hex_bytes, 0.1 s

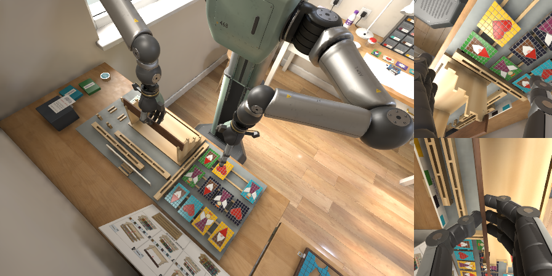R -148 690 470, -7 99 -9, 62 11 78, 0, tips 0 -9 144, 23 8 147, 0 9 146, -23 9 147. L 137 700 375, -18 98 2, -6 1 -100, 126, tips 0 76 145, 23 -74 147, 0 -74 147, -23 -74 147. Base. Camera 1742, 9 86 50, 99 -11 0

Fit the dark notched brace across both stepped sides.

80380B7FE800800800FFF800800800800800800800800800800800800800800800800800800000800800800800800800800800800800800800800800800
